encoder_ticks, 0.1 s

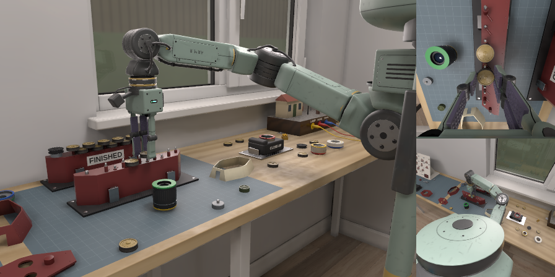R joints -9 111 -86 81 -70 97 -10, 569 447 888, 0 0 -100, 98 21 0, 31. Torso joints 526. Base. Camera -202 725 1113, 84 -49 -24, -51 -86 0
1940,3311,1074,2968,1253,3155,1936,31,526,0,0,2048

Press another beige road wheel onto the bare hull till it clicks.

1942,3308,1072,2975,1251,3151,1939,0,526,0,0,2048
